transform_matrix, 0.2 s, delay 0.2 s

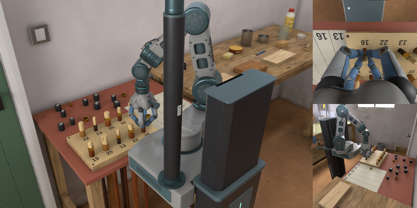R 305 1 76, 2 1 -100, 72 69 2, 14, tips 0 -17 156, 16 0 156, 0 17 157, -17 0 157. Base. Camera -579 645 827, 66 -54 -51, -64 -77 -2
matrix: -0.692 0.722 0.023 0.305 0.722 0.692 0.009 0.001 -0.009 0.023 -1.000 0.076; gripper: 0.014; thumb: 0.000 -0.017 0.156; index: 0.016 0.000 0.156; middle: 0.000 0.017 0.157; ring: -0.017 0.000 0.157
base: 0.000 0.000 0.000

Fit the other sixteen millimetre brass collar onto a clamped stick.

matrix: -0.691 0.722 0.023 0.306 0.722 0.691 0.009 0.001 -0.010 0.023 -1.000 0.089; gripper: 0.033; thumb: 0.000 -0.028 0.157; index: 0.029 0.000 0.157; middle: 0.000 0.030 0.157; ring: -0.030 0.000 0.157
